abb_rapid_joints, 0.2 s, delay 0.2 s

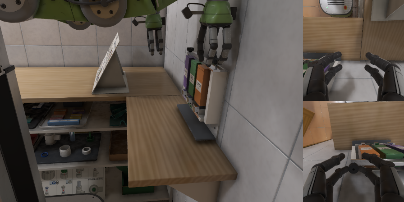R joints -9 16 58 44 109 160 29, 589 -117 281, 4 0 -100, 0 100 0, 40, tips 18 -28 147, 18 28 146, -18 18 145, -18 -19 145. L joints 8 -24 82 60 63 -149 -37, 482 250 241, 10 -1 -100, 1 100 0, 58, tips 18 37 146, 18 -37 146, -18 -37 146, -18 38 147. Torso joints 801. Base. Camera 344 -684 404, 12 91 -40, 99 -12 2
T_ROB_R: MoveAbsJ [-9.2,16.5,58.3,44.4,109.2,159.7,28.9], vmax, fine, tool0;
T_ROB_R: g_MoveTo 40.0;
T_ROB_R: Set_thumb [18.4,-27.9,146.7];
T_ROB_R: Set_index [18.4,28.0,146.5];
T_ROB_R: Set_middle [-18.4,18.5,145.0];
T_ROB_R: Set_ring [-18.4,-19.0,145.0];
T_ROB_L: MoveAbsJ [8.2,-23.9,82.5,60.3,62.6,-149.5,-37.0], vmax, fine, tool0;
T_ROB_L: g_MoveTo 58.4;
T_ROB_L: Set_thumb [18.3,37.0,146.2];
T_ROB_L: Set_index [18.4,-37.4,146.2];
T_ROB_L: Set_middle [-18.4,-37.2,146.2];
T_ROB_L: Set_ring [-18.4,38.0,146.7];
Set_torso [800.9];
Set_base [0.0,0.0,0.0];

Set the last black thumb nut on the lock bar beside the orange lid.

T_ROB_R: MoveAbsJ [-9.1,15.2,57.9,44.2,114.3,154.0,34.0], vmax, fine, tool0;
T_ROB_R: Set_thumb [18.4,-28.0,146.7];
T_ROB_R: Set_index [18.4,28.1,146.4];
T_ROB_R: Set_middle [-18.4,6.1,140.3];
T_ROB_R: Set_ring [-18.4,-6.6,140.4];
T_ROB_L: MoveAbsJ [8.1,-23.9,82.1,60.6,62.4,-149.2,-37.2], vmax, fine, tool0;
T_ROB_L: g_MoveTo 58.1;
T_ROB_L: Set_thumb [18.3,36.7,146.2];
T_ROB_L: Set_index [18.4,-37.5,146.1];
T_ROB_L: Set_middle [-18.4,-37.6,146.2];
T_ROB_L: Set_ring [-18.4,38.2,146.7];
Set_torso [802.4];
Set_base [0.0,-0.1,0.0];
